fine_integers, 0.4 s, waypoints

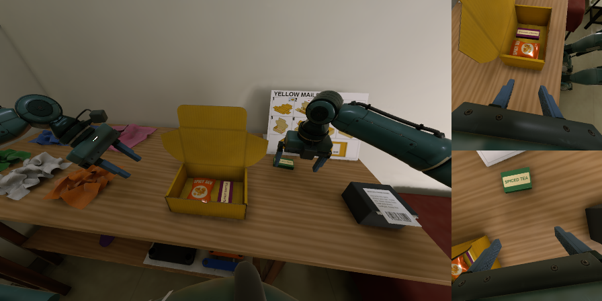R 508 -177 126, 17 -1 -99, -11 -99 -1, 110. L 407 321 162, 14 -57 -81, -98 0 -17, 50. Base. Camera 116 10 457, 80 9 -59, 11 -99 0
50809,-17666,12621,31253,-1670,2634,10969,40717,32056,16223,18751,-19825,7721,5042,0,0,0

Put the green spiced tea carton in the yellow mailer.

65570,-19082,7637,31076,-2587,3025,10969,40744,32078,16188,18749,-19822,7713,5042,-3,-3,0
